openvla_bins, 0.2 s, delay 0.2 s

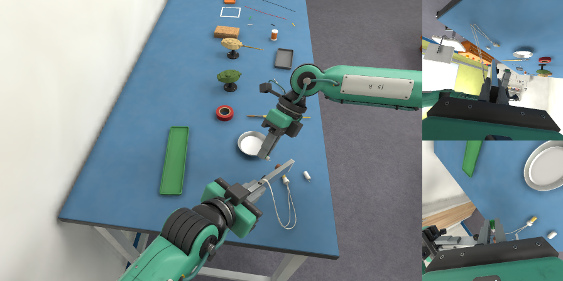R 138 33 710, -39 83 40, 59 -11 80, 11. L 98 106 601, 64 -24 73, -71 -55 44, 12. Camera 727, -3 -61 -79

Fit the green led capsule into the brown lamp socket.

131 132 127 128 128 128 0 128 128 128 128 128 128 1
